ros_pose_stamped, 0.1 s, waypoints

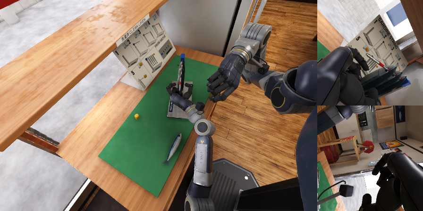R 315 -92 294, 54 54 -65, -38 84 39, 26, tips 16 19 106, 16 75 108, 7 43 74, -10 41 66, -21 39 60. L 469 -211 163, 37 -93 7, -93 -36 4, 24, tips 16 -19 107, 17 -73 108, 6 -44 66, -10 -42 58, -22 -41 52. Base. Camera 262 223 695, 36 -43 -83, -85 -51 -10
right_pose: {position: {x: 0.3153, y: -0.0920, z: 0.2944}, orientation: {x: -0.115, y: 0.900, z: 0.258, w: 0.331}}
right_gripper: {position: 0.0257}
right_thumb: {thumb_x: 0.0162, thumb_y: 0.0188, thumb_z: 0.1064}
right_index: {index_x: 0.0162, index_y: 0.0755, index_z: 0.1078}
right_middle: {middle_x: 0.0066, middle_y: 0.0434, middle_z: 0.0737}
right_ring: {ring_x: -0.0099, ring_y: 0.0406, ring_z: 0.0659}
right_little: {little_x: -0.0214, little_y: 0.0391, little_z: 0.0598}
left_pose: {position: {x: 0.4688, y: -0.2108, z: 0.1630}, orientation: {x: 0.572, y: -0.374, z: 0.596, w: 0.423}}
left_gripper: {position: 0.0241}
left_thumb: {thumb_x: 0.0161, thumb_y: -0.0194, thumb_z: 0.1075}
left_index: {index_x: 0.0167, index_y: -0.0731, index_z: 0.1082}
left_middle: {middle_x: 0.0065, middle_y: -0.0439, middle_z: 0.0657}
left_ring: {ring_x: -0.0100, ring_y: -0.0424, ring_z: 0.0577}
left_little: {little_x: -0.0219, little_y: -0.0409, little_z: 0.0517}
base: {forward: 0.0000, left: 0.0000, turn_left: 0.000}

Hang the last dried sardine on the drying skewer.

right_pose: {position: {x: 0.3333, y: -0.0709, z: 0.2698}, orientation: {x: 0.030, y: 0.938, z: 0.223, w: 0.264}}
right_gripper: {position: 0.0261}
right_thumb: {thumb_x: 0.0161, thumb_y: 0.0189, thumb_z: 0.1064}
right_index: {index_x: 0.0160, index_y: 0.0754, index_z: 0.1078}
right_middle: {middle_x: 0.0066, middle_y: 0.0435, middle_z: 0.0738}
right_ring: {ring_x: -0.0099, ring_y: 0.0406, ring_z: 0.0657}
right_little: {little_x: -0.0212, little_y: 0.0391, little_z: 0.0598}
left_pose: {position: {x: 0.4674, y: -0.1847, z: 0.1583}, orientation: {x: 0.573, y: -0.371, z: 0.598, w: 0.420}}
left_gripper: {position: 0.0263}
left_thumb: {thumb_x: 0.0162, thumb_y: -0.0184, thumb_z: 0.1064}
left_index: {index_x: 0.0165, index_y: -0.0756, index_z: 0.1074}
left_middle: {middle_x: 0.0065, middle_y: -0.0433, middle_z: 0.0730}
left_ring: {ring_x: -0.0100, ring_y: -0.0394, ring_z: 0.0627}
left_little: {little_x: -0.0210, little_y: -0.0389, little_z: 0.0577}
base: {forward: -0.0003, left: -0.0001, turn_left: 0.000}
